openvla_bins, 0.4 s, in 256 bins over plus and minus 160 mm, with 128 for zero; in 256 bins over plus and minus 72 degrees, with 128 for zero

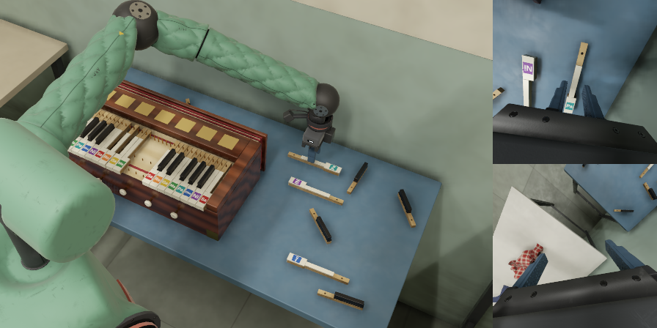R 549 60 1015, -1 65 76, -40 -70 59, 110. L 194 -29 1603, -1 65 76, 44 -68 59, 30. Camera 1243, 1 -65 -76

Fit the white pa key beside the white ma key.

128 128 128 128 128 128 255 127 127 129 128 128 128 69
